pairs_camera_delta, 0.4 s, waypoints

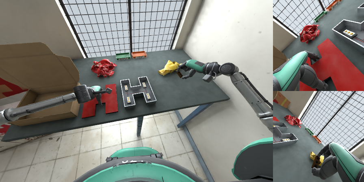R 280 -111 577, -24 31 92, -53 -83 14, 25, tips 15 17 124, 15 71 125, 6 45 63, -10 43 56, -22 41 50. L -232 48 596, -1 61 79, 20 78 -59, 87, tips 15 2 125, 23 -100 126, 6 -99 125, -10 -40 65, -21 -39 59. Base. Head -4 46. Camera 519, 1 -61 -79

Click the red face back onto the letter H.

R: grip=-15 thumb thumb_x=+2 thumb_y=+21 thumb_z=-5 index index_x=+3 index_y=-21 index_z=-6 middle middle_x=+0 middle_y=+0 middle_z=+0 ring ring_x=+0 ring_y=-1 ring_z=+1 little little_x=+0 little_y=+0 little_z=+0 | L: position x=+0 y=+2 z=+3 rotation rx=+0.1 ry=+0.0 rz=+0.0 grip=+7 thumb thumb_x=+0 thumb_y=+6 thumb_z=-1 index index_x=+0 index_y=+0 index_z=+0 middle middle_x=+1 middle_y=-2 middle_z=+0 ring ring_x=-1 ring_y=+0 ring_z=+1 little little_x=+0 little_y=+0 little_z=+0 | base forward=+0 left=+0 turn_left=+0.0
